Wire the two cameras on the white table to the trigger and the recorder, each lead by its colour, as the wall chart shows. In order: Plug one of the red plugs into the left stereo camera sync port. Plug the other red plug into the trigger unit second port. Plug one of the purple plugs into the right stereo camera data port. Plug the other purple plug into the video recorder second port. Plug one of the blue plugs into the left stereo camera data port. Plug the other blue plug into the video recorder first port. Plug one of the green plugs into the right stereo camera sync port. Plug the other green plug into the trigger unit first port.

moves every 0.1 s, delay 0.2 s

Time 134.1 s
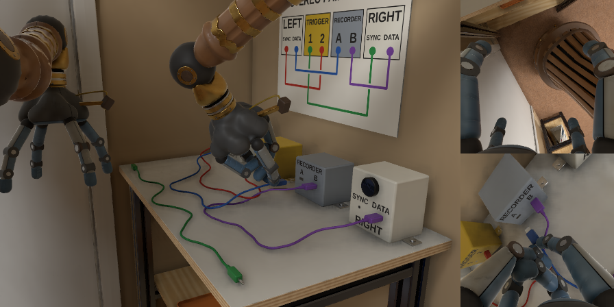C515 R519569449551582526427558463000t500519650i510501679m500476609r490501679e547447382 L410568449506599484577486438195t500610679i610500679m500390679r390500679e427507359

hold
R501499501
R504500502
R507500504500501500500
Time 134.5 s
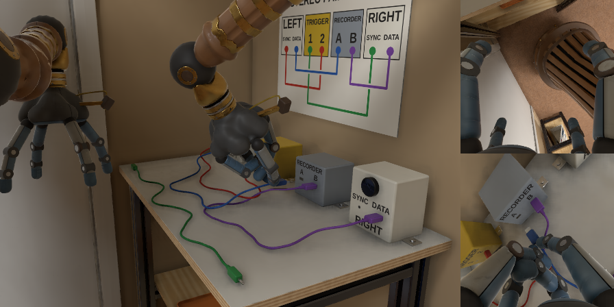C515 R519569449551582526427558463000t500519650i510501679m500475609r490501679e547447382 L410568449506599484577486438195t500610679i610500679m500390679r390500679e427507359

R509500505
R510499506
R510499506500501500500
R509499505e502502496
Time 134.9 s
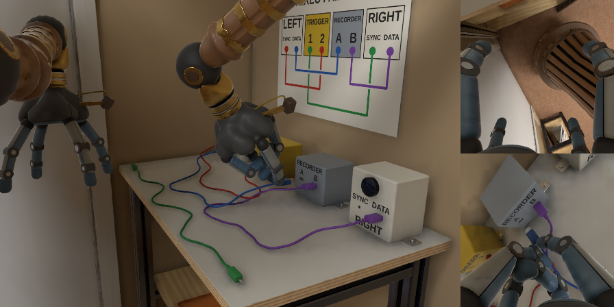C515 R523570451552582525426557464000t500519650i510501679m500476609r490501679e548446381 L410568449506599484577486438195t500610679i610500679m500390679r390500679e427507359

R506499503e503507492
R504499502e503509491
R503500501e503509491
R502500501e502506494
